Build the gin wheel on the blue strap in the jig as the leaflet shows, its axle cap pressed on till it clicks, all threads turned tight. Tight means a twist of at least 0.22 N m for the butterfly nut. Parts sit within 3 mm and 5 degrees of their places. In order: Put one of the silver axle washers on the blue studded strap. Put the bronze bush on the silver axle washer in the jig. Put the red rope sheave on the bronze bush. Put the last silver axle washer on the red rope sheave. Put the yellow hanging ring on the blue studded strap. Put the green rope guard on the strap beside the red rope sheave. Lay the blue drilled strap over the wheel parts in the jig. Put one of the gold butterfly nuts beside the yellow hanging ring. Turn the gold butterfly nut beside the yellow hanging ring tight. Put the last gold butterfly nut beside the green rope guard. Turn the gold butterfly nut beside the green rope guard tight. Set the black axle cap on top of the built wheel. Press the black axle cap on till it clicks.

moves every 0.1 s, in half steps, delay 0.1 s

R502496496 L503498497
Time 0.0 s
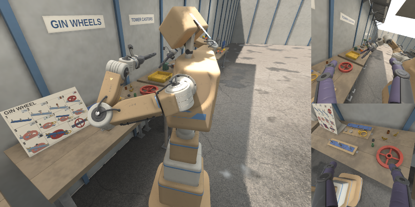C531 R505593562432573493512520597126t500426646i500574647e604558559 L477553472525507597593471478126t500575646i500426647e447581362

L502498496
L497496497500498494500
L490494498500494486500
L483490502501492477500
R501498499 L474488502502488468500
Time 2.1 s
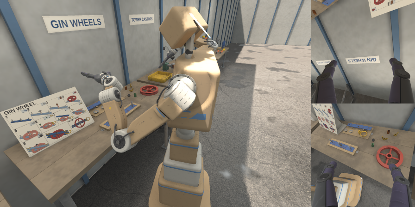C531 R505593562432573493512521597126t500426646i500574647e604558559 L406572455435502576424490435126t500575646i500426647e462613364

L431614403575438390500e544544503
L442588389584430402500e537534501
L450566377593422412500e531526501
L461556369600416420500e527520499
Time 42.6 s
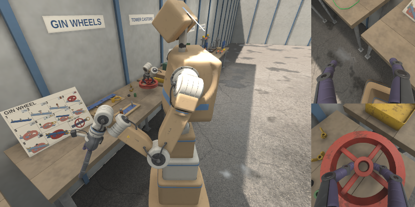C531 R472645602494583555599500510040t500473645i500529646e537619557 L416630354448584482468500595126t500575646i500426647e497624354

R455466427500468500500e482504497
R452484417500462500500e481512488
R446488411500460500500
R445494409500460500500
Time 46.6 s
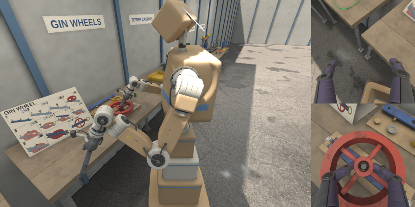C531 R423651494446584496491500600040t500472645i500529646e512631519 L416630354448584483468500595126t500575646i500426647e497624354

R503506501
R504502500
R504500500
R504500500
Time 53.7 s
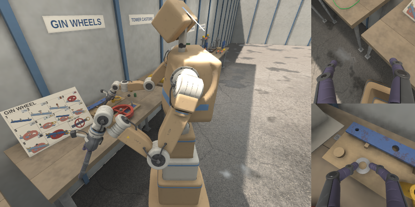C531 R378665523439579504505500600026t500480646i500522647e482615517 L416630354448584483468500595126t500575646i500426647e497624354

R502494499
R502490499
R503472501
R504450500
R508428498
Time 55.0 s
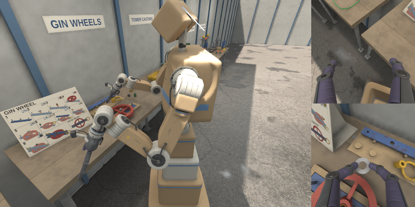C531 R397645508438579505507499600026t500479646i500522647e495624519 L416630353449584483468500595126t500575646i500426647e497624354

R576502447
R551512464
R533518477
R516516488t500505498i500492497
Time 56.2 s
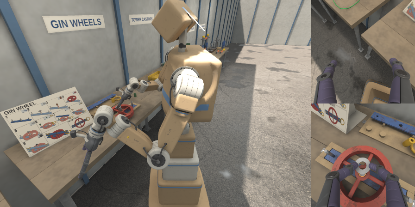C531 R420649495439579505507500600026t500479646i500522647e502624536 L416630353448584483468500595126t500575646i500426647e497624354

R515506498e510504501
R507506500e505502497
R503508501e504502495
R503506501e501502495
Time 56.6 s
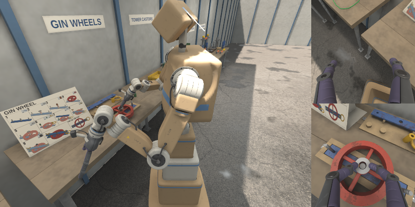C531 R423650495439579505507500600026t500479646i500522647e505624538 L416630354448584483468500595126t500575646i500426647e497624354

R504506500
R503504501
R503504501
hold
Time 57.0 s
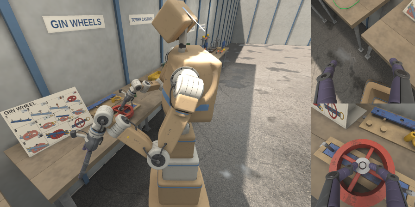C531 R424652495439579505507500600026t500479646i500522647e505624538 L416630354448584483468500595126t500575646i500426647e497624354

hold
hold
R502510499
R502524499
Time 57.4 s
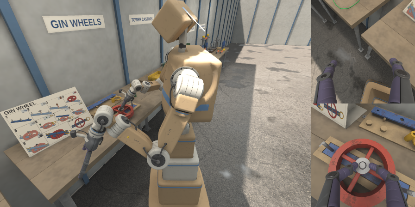C531 R424653495439579505507500600026t500479646i500522647e505624539 L416630354448584483468500595126t500575646i500426647e497624354

R503520501t500501499i500497499
Rt500497499i500501499
Rt500494500i500505500
Rt500494500
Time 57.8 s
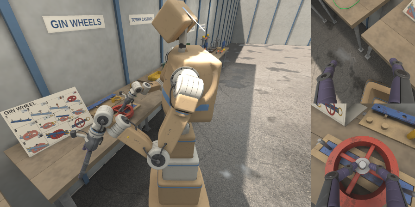C531 R424656495439579505507500600027t500478646i500522646e506625539 L416630354448584483468500595126t500575646i500426647e497624354

hold
Rt500499500
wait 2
R503476501
R500454504
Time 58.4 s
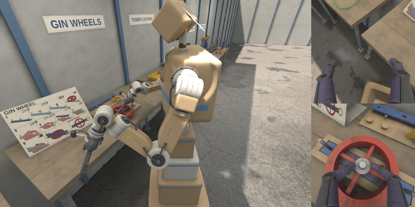C531 R424656495439579505507500600037t500473646i500526647e506625539 L416630354448584483468500595126t500575646i500426647e497624354

R489442518499504498500
R478448538496508498500
R465464559493514500500
R456482576493520500500t500494500i500506500
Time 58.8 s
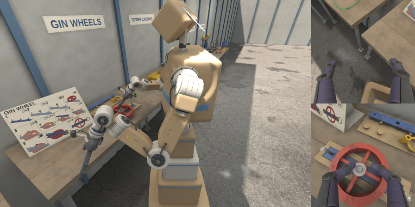C531 R421647499440580505510501600037t500473646i500526647e505626535 L416630354448584483468500595126t500575646i500426647e497624354

R447492593492524498500t500493500i500507500
R440494604490526499500
R439494609490524499500t500498500
R440492608490522499500
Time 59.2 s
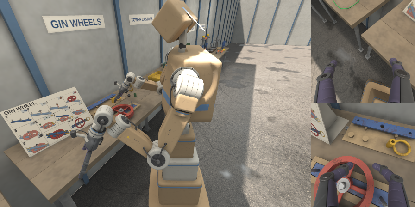C531 R411645516442581508524508597049t500467646i500532647e503627525 L416630354448584483468500595126t500575646i500426647e497624354

R442492603490522499500
R443494600491520501500
R451504586493518500500
R461518569494516501500
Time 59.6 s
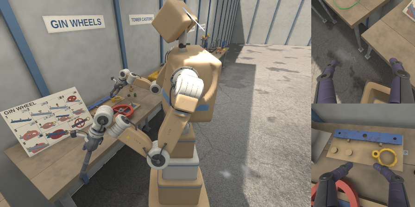C531 R398644538445583510538515591050t500467646i500533647e492622519 L416630354448584483468500595126t500575646i500426647e497624354

R476534546
R490540522
R496528509
hold
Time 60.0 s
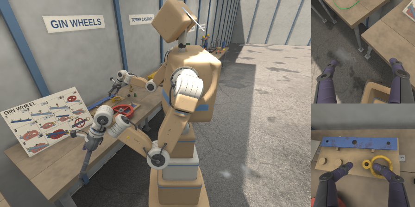C531 R393651548446583511544518588050t500467646i500533647e487619519 L416630354448584483468500595126t500575646i500426647e497624354

R500498500500500500500
R502496499
hold
R503498501500502500500
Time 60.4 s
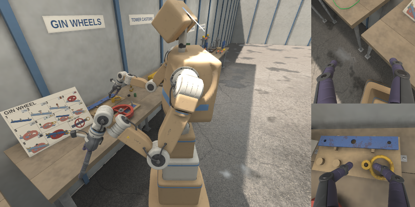C531 R392653548446583511544518588050t500467646i500533647e487619519 L416630354448584483468500595126t500575646i500426647e497624354

R500504504497506502500
R498514508491512505500
R498528508490514506500
R500540507491512508500
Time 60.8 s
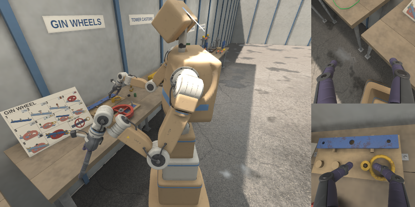C531 R392655549445583511549522585050t500467646i500533647e486619518 L416630354448584483468500595126t500575646i500426647e497624354

R500546504
R501544502e504502502
R502526499
hold
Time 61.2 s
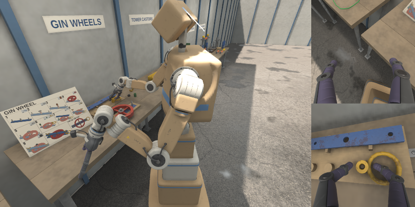C531 R391665550443582510551526582050t500467646i500533647e487619516 L416630354448584483468500595126t500575646i500426647e497624354

hold
Rt500505500i500495500
hold
Rt500505500i500495500
Rt500505500i500495500
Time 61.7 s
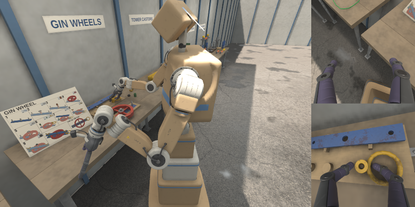C531 R391665549443581510551526582043t500470646i500530647e487619516 L416630354448584483468500595126t500575646i500426647e497624354

Rt500505500i500495500
Rt500505500i500495500
Rt500505500i500495500
Rt500501500i500498500
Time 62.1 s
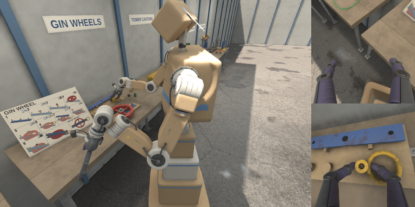C531 R391665550443581510551526582033t500476646i500525647e487619516 L416630354448584483468500595126t500575646i500426647e497624354

Rt500511496i500482494
Rt500522491i500466485
Rt500529485i500457476
Rt500528486i500459477
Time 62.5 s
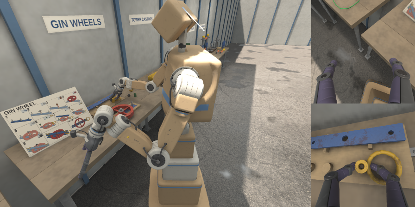C531 R391665550443581510551526582028t500478646i500523647e487619516 L416630354448584483468500595126t500575646i500426647e497624354

Rt500529486i500458477
Rt500528487
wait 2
R503492501
R503486501
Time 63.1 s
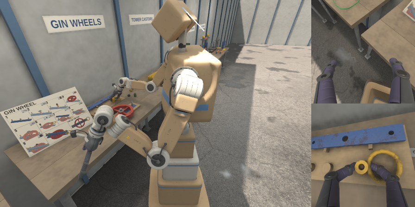C531 R391665549443581510551526582026t500479645i500522646e487619516 L416630354448584483468500595126t500575646i500426647e497624354

R503468501
R504446500
R504418500
R510410497
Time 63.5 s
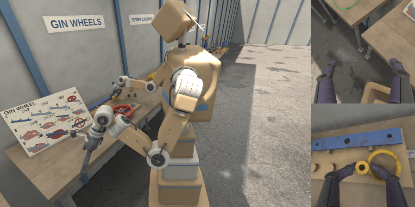C531 R391660550443581510551526582026t500480645i500523646e487619516 L416630354448584483468500595126t500575646i500426647e497624354

R525412488501500497500
R544430477501500495500
R568456465503500494500
R582480457505500493500
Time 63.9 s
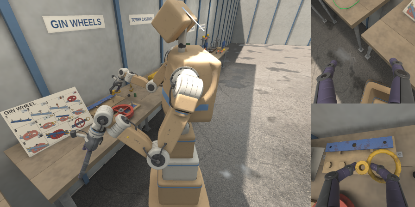C531 R396644547444582511552525582026t500480645i500523646e488620519 L416630354449584483468500595126t500575646i500426647e497624354

R590494452504500491500
R592498451503500489500
R594498450503498489500
R590498452504496491500e555512535
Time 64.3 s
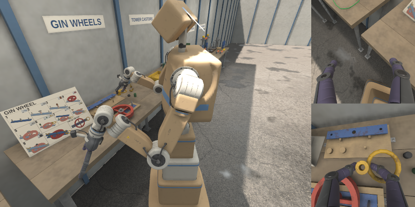C531 R414642538448585513553520583026t500480645i500523646e501626527 L416630354448584483468500595126t500575646i500426647e497624354

R583498456502494492500e548508528
R573500462502496492500e540504525
R552512474500498493500e529502518
R532524484
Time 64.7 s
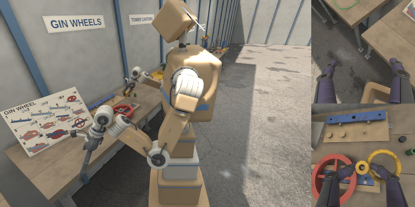C531 R430642529452587513551515585026t500480645i500523646e512628535 L416630354448584483468500595126t500575646i500426647e497624354

R516518491501498497500
hold
R503496501t500526488i500457476
hold
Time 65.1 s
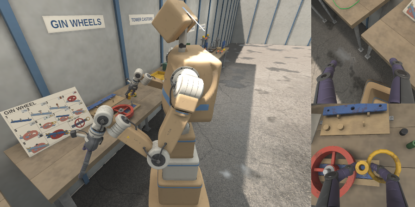C531 R434646527454588513551514585026t500480645i500523646e516628536 L416630354449584483468500595126t500575646i500426647e497624354

hold
R514500492505510501500
R524502486510520501500
R529506486510522501500
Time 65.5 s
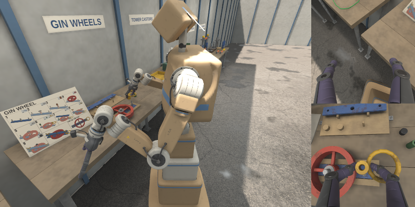C531 R435646526454588515553513584026t500480645i500522646e516628538 L416630354448584483468500595126t500575646i500426647e497624354

R526508489508518502500
R517506493505512501500
R510506497 L502498499
R505508497500502500500
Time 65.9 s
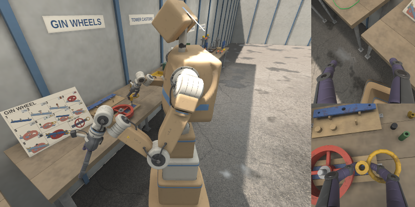C531 R439648525456586527563509577026t500480645i500522646e514622549 L416630354448584483468500595126t500575646i500426647e497624354

R503508498
R504508500
R504510500
hold
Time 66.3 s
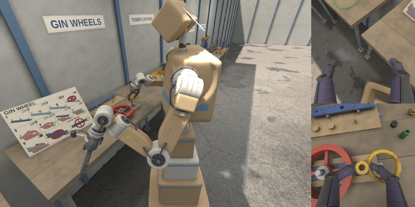C531 R440650524456585527564509577026t500480645i500522646e515622549 L416630354448584483468500595126t500575646i500426647e497624354

hold
R503496501
hold
R503498501
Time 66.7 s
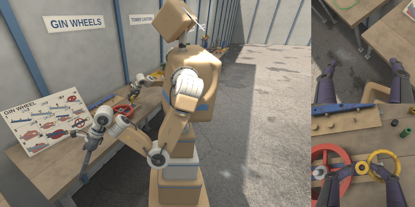C531 R440652524456586527564509577026t500480645i500522646e515622549 L416630354448584483468500595126t500575646i500426647e497624354

R503508501
R503522501
R503530501
R503532501
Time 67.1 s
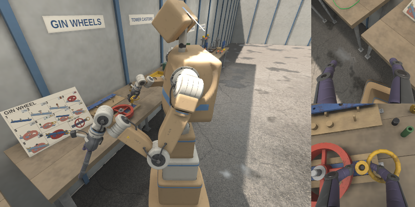C531 R440654524456586527564509577026t500480645i500522646e516622550 L416630354448584483468500595126t500575646i500426647e497624354

R502532499
R503530498
R504516500
hold
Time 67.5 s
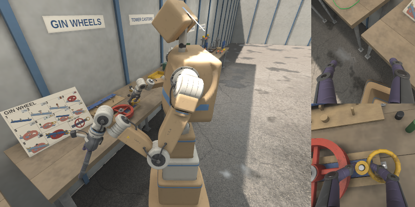C531 R440661524456586527564509577026t500480645i500522646e518622551 L416630354448584483468500595126t500575646i500426647e497624354

hold
hold
R502496499500504500500
R503498501t500521492i500467484
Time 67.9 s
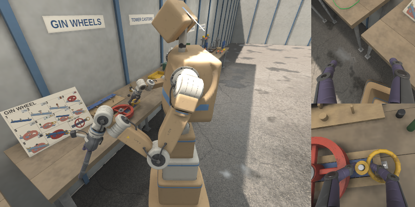C531 R440662524456586527564509576026t500480645i500522646e518622551 L416630354448584483468500595126t500575646i500426647e497624354

R504498502500504500500t500507498i500488496
R505496504t500499500i500501500
Rt500497500i500503500
R504496502t500497499i500504500
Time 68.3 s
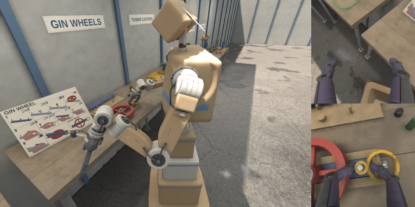C531 R440662525456586528566509575030t500476646i500523647e517622551 L416630354448584483468500595126t500575646i500426647e497624354

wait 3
Rt500501500
hold
hold
R503476501t500501500
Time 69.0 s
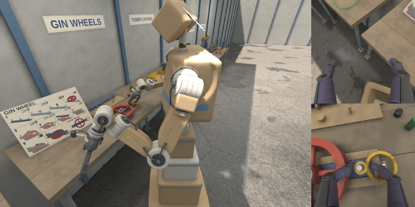C531 R440662525457586528566509575036t500474645i500526647e518622551 L416630354448584483468500595126t500575646i500426647e497624354

R503452501
R502432503t500502500
R500426512t500501500i500501500
R498440533502500499500t500499500
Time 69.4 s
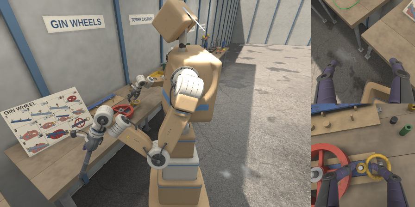C531 R440652526456586528566509575035t500475645i500527647e516622550 L416630354448584483468500595126t500575646i500426647e497624354

R497462559504498500500t500498501
R496482585507498500500t500497501
R495492602507496500500
R495496611507496500500
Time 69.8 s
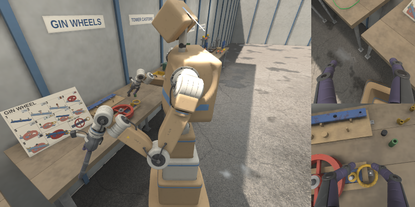C531 R439646539456585529564507576038t500473646i500527647e519623550 L416630354448584483468500595126t500575646i500426647e497624354

R499496618509494499500
R503496621510494501500
R504498615510492501500
R507504600509494499500
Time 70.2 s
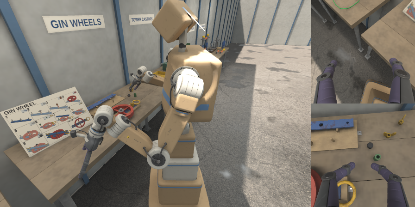C531 R439645563455584530561504579039t500472646i500527647e523627541 L416630354448584483468500595126t500575646i500426647e497624354

R508512581509494499500
R505524553
R503536529
R502526511
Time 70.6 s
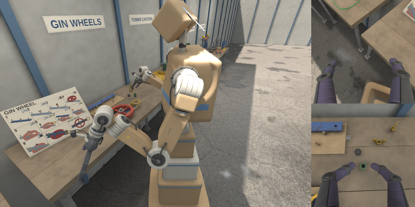C531 R440649578454583532557501582039t500472646i500527647e518630529 L416630354448584483468500595126t500575646i500426647e497624354

hold
R503498501
hold
R500500500
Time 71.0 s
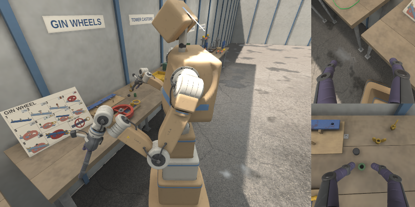C531 R440652578454583532558500582039t500472646i500527647e517631526 L416630354448584483468500595126t500575646i500426647e497624354

R499514498
R498528497
R498538497
R498542497
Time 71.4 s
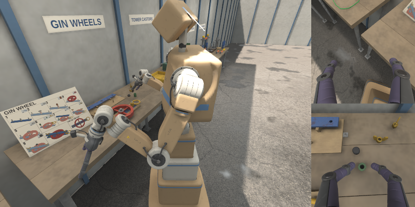C531 R439656578454583532558500582039t500472646i500527647e516631523 L416630354448584483468500595126t500575646i500426647e497624354

R501542497
R502534499
R503520501
hold
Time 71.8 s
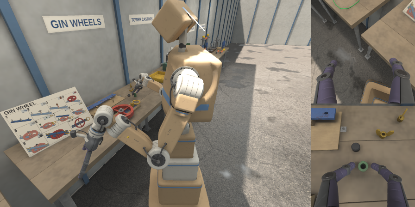C531 R439664578454583532558500582039t500472646i500527647e514631516 L416630354448584483468500595126t500575646i500426647e497624354

hold
Rt500505500i500495500
hold
Rt500505500i500495500
Rt500505500i500495500
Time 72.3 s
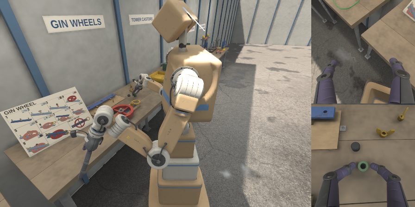C531 R439665578454583533558500582032t500476646i500524647e514631515 L416630354448584483468500595126t500575646i500426647e497624354

Rt500505500i500495500
Rt500505500i500495500
Rt500499500i500498500
Rt500506498i500491497
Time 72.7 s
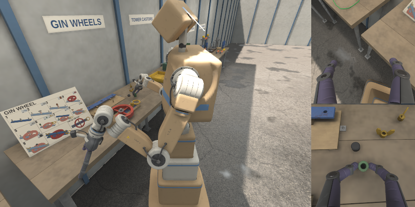C531 R439665578454583533558500582023t500481646i500520647e514631515 L416630354448584483468500595126t500575646i500426647e497624354

Rt500512495i500482493
Rt500517493i500476489
hold
Rt500516493
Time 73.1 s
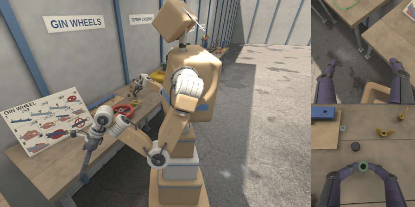C531 R439665578454583533558500582019t500482646i500518646e514631515 L416630354448584483468500595126t500575646i500426647e497624354

hold
hold
R503470501
R503440501
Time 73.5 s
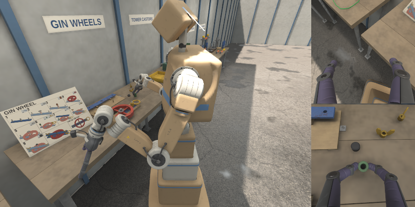C531 R439665578454583533558500582019t500482645i500517646e514631515 L416630354448584483468500595126t500575646i500426647e497624354

R502410499
R499396491500498500500
R495408468500494500500e507486579
R489428442500488500500e500486551
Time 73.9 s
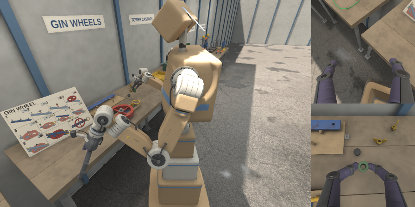C531 R439649577454582533558500582019t500482645i500517646e518630529 L416630354448584483468500595126t500575646i500426647e497624354

R481458412500482500500e497492527
R474478390498478501500e495494515
R470490376498476501500e490496506
R470492372498476501500e480494502
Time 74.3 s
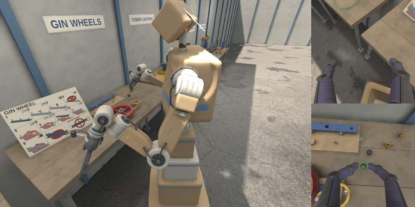C531 R435640561451583528548499588019t500482645i500517646e519628538 L416630354449584482468500595126t500575646i500426647e497624354

R468492366498474501500e470494496
R469492367498474501500e460496486
R468492368498474501500
R468492368498474501500
